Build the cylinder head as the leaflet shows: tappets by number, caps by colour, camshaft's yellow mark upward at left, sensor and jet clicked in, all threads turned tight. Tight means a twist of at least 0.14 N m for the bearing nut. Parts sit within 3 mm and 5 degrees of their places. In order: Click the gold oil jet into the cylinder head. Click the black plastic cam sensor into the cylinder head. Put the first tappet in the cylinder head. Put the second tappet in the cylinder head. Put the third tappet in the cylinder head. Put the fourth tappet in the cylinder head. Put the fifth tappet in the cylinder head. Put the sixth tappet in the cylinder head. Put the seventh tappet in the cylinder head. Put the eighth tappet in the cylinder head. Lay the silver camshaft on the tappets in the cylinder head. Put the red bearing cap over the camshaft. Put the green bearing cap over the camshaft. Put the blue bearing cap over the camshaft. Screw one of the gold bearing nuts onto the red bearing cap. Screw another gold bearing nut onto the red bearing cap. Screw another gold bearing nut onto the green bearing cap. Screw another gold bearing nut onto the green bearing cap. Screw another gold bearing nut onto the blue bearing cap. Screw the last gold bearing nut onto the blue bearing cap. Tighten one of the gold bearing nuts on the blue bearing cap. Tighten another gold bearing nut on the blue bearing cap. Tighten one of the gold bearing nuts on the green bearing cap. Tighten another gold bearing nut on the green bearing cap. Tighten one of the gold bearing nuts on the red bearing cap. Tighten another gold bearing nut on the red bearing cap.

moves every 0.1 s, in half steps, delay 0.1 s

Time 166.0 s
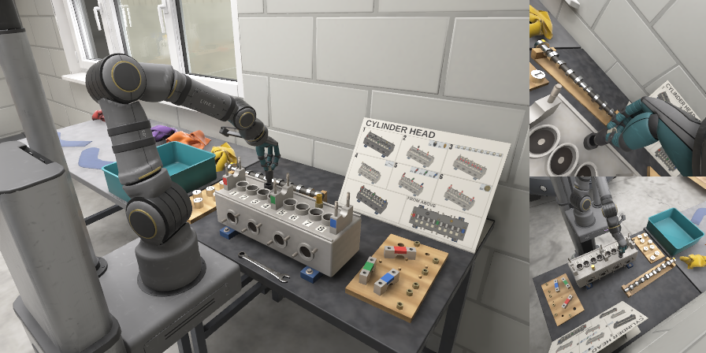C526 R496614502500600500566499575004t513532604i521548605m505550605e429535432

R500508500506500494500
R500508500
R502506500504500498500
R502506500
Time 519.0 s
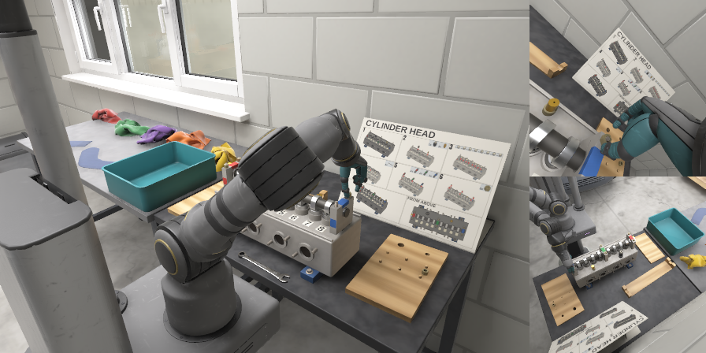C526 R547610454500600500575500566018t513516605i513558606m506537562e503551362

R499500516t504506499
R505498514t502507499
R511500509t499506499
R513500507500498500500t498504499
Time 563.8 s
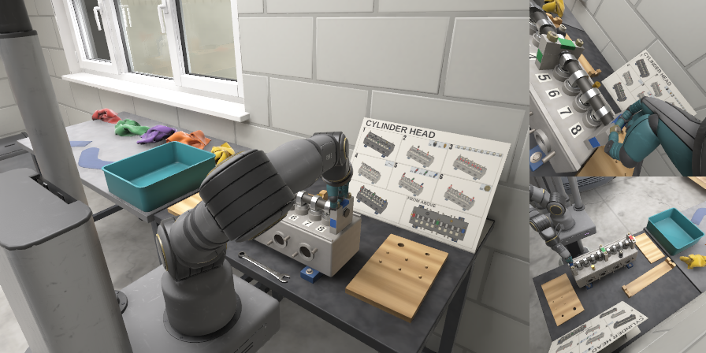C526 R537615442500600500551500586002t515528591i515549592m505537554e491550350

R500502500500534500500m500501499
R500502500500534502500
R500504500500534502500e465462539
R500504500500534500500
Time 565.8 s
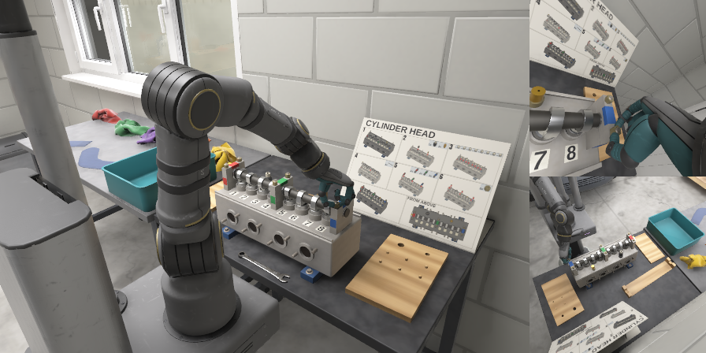C526 R536615442500600500600500503003t513528591i516549592m505538553e471532381

R502500500500498500500
hold
hold
hold
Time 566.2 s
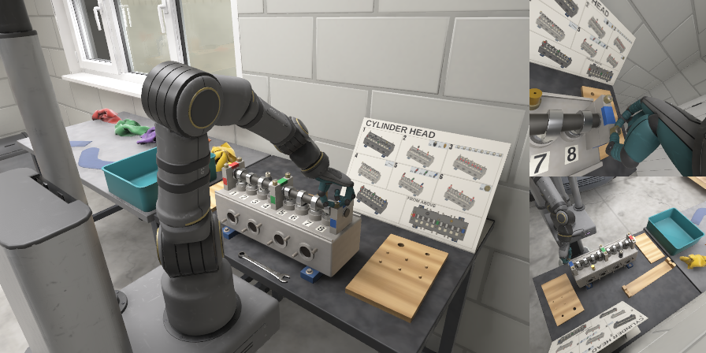C526 R536615442501600500600499503002t514528591i516549592m505538553e471532381

hold
R502500500500510502500t506526479i507474476m500500499
R502500500500518500500
R502500500500524500500t506527477i507473474
R502500500500524500500
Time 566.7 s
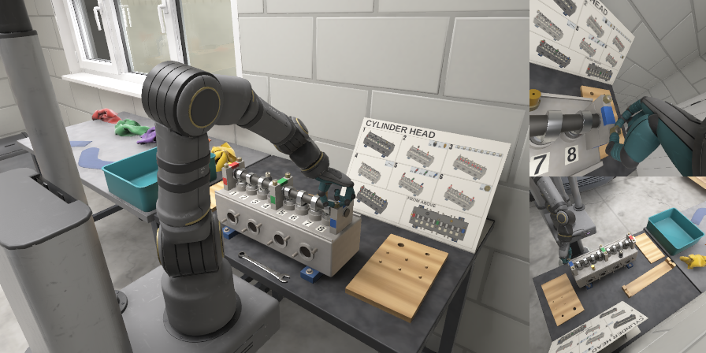C526 R536615442501600500600499497003t514528591i515549592m505538552e471532383

R502500500500524502500
R502500500500524502500
R502500500500516500500
hold
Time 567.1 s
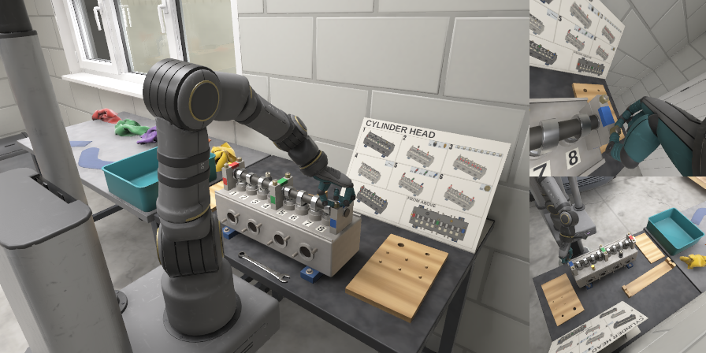C526 R536615442500600500598500482002t513528591i516549592m505538552e470531387

hold
hold
R502500500500510502500
R502500500500518502500
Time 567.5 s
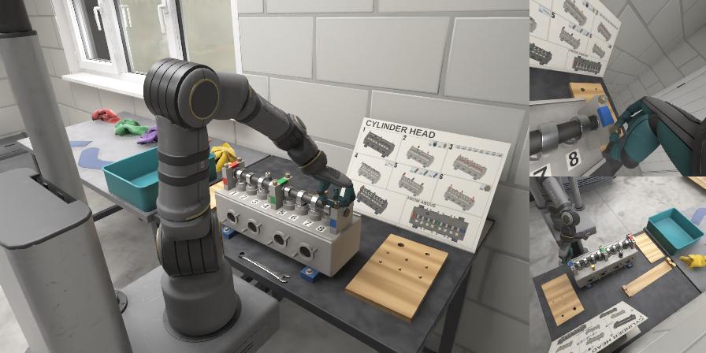C526 R536615442501600500598499479003t513528591i516549592m505538552e470531388

R502500500500524500500
R502500500500524500500
hold
hold
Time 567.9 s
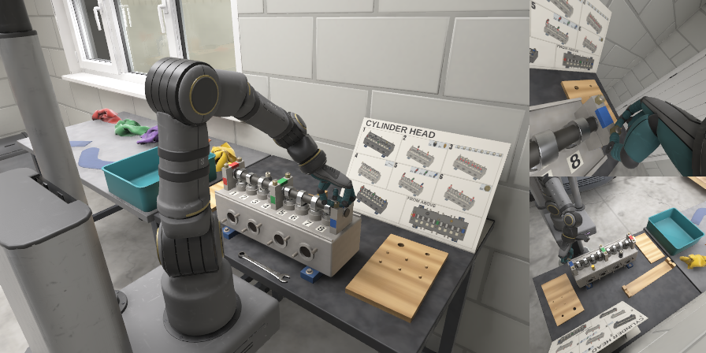C526 R536615442501600500594499467003t513528591i516549592m505538552e469531391

R502500500500504502500
hold
hold
R502500500500500500500t505523485i505477482
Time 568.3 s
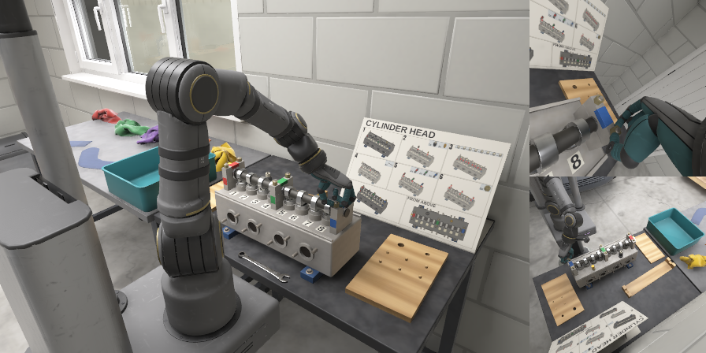C526 R536615442500600500594500465003t513528591i516549592m505538552e469531392

Rt502509496i502491495
Rt500499500i500501500
hold
R502500502t500498500i499503500
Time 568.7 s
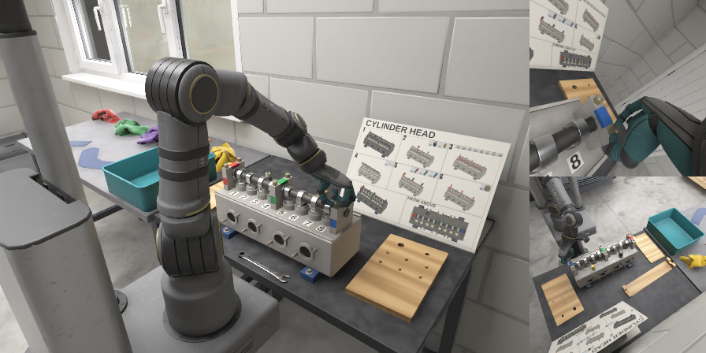C526 R536615442501600501594499466004t513527591i516549592m505538552e469531392

R502496500t500498500i499503500
R502486500t500495500i499506500m500500502
R502476500500498500500t501491500i499509500m500499505
R502474500500486500500t501493500m500499507
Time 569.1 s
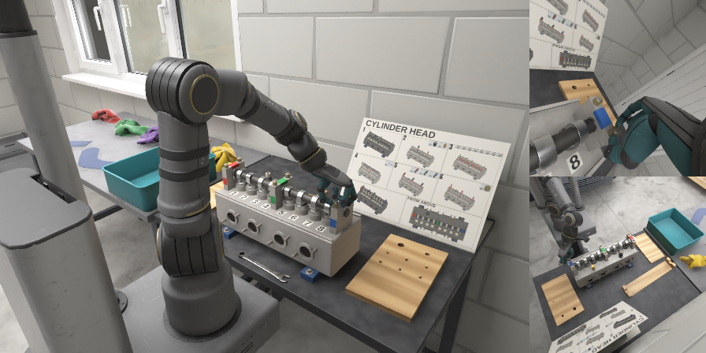C526 R536613442501600500594500466012t513522591i515556592m505537554e469531391

R502478500500472500500t501497499i499504499m500499506
R502486500500460500500m500500505
R502490500498456500500
R500494502498456500500m500500502
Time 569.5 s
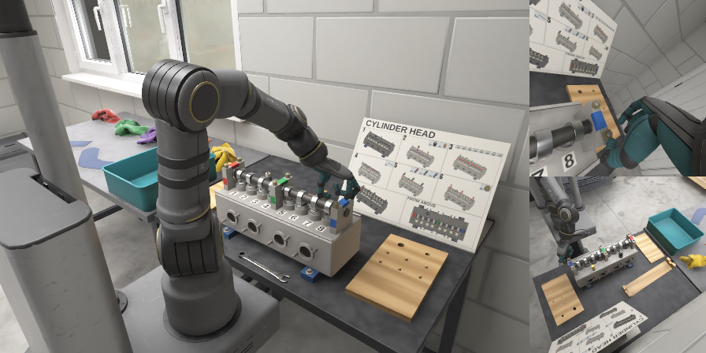C526 R536609442501600500599499486017t514519590i514560591m505536561e470532382

R500494502500458500500e512508449
R502494502500458502500
R502492500500456502500
R502492500500456500500
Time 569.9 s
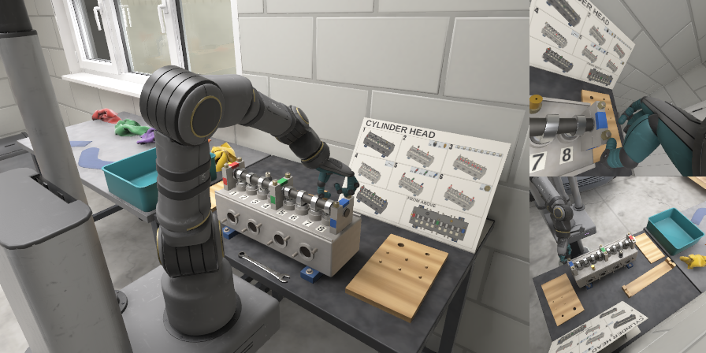C526 R536608442500600500599500513017t514519590i514560591m505536562e473533374

R502492500500456500500
R502498502500458500500
R504502504500458502500e523520458
R504504502500458502500
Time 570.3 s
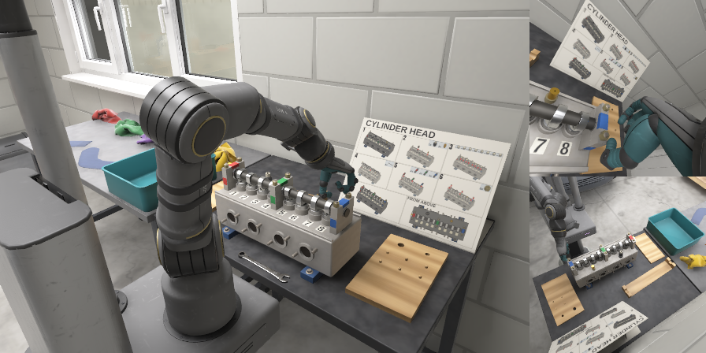C526 R536608442500600500593500536017t514519590i514560591m505536562e474535368

R504506502500456502500
R502506500500456500500
R502506502500456500500
R502506500500458500500
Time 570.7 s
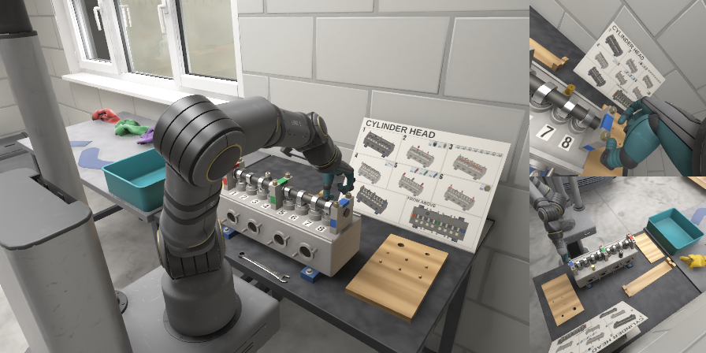C526 R537609442500600500580500560017t514519590i514560591m505536562e479539360

R502508502500460500500
R500510500500472500500
R500510500
R500506500
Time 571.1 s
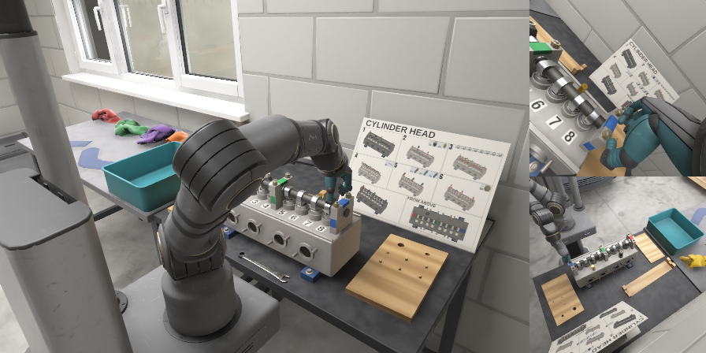C526 R537610442500600500565500576017t514519590i514560591m505536562e485545354

R500504502
hold
hold
hold
R500508500t500503500i500498500
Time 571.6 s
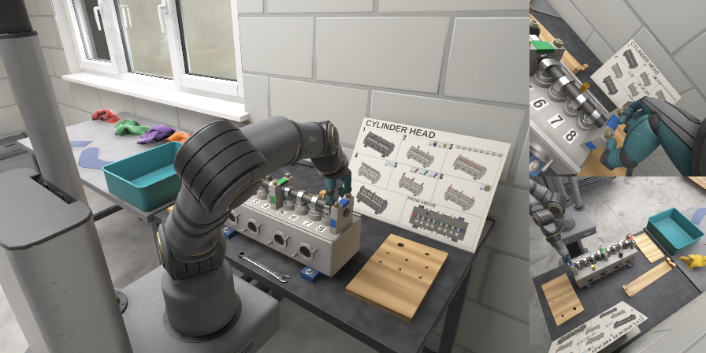C526 R537611442500600500564500577017t514519590i514560591m505536562e486545354

R500516500500502500500t500505500i500495500e504500502
R500520500e504496506
R500518502i500495500e502496506
R500514502i500495500
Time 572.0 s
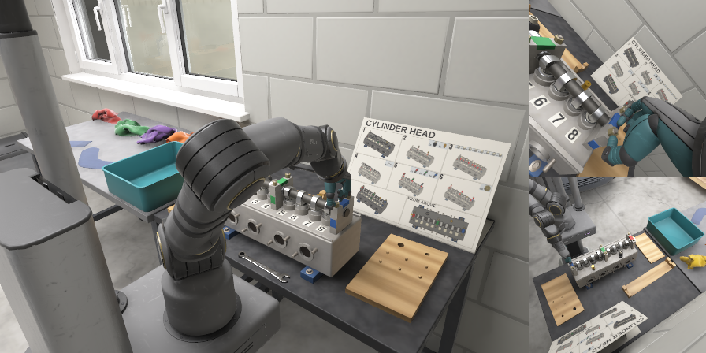C526 R537613442500600500565500576010t514523590i514555591m505536562e486545354

Rt500502500i500495500
Ri501495500
Rt501503500i501495500
Rt501503500i501495500
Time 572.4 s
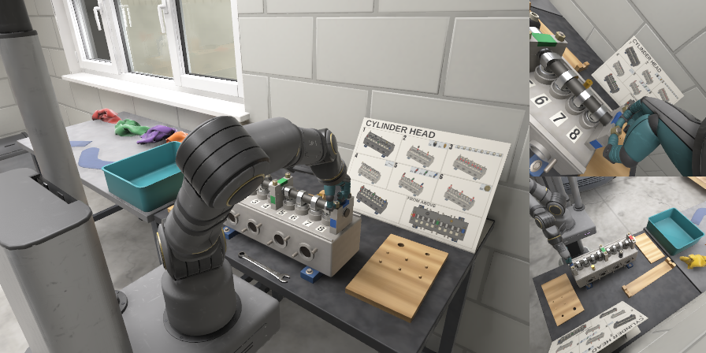C526 R536615443500600500565500576005t514525590i515550592m505536562e486545355

Rt500503500i499501500
R500502500t501504498i501495497
Rt502516491i503484489m500500498
Rt504525482i506476480m500500497
Rt504527480i506474477
Rt504528479i506473476m500500497
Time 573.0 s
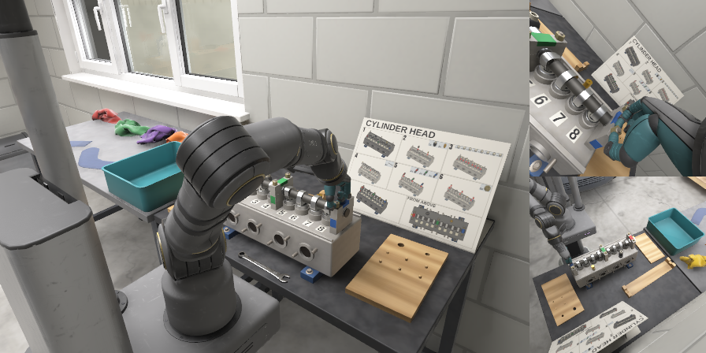C526 R537615443500600500565500576003t515528590i516549591m505536560e486545355

Rm500500497
Rt504527478i507473475
R502502500500502500500m500500497
R502502500500512500500
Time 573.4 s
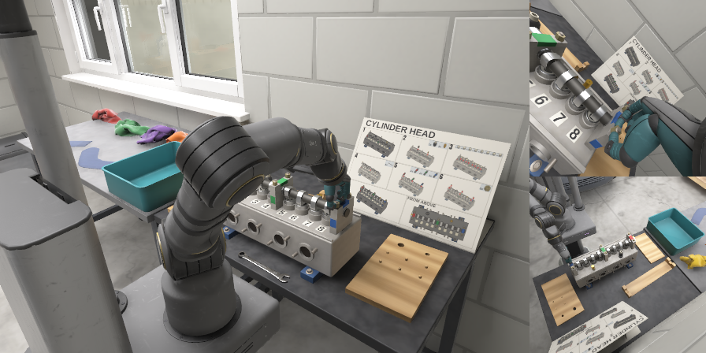C526 R536615442500600500565500576002t515529591i515549592m505536557e486545355

R502502500500524500500
R502502500500530500500m500501498
R502502500500534500500
R502502500498534500500
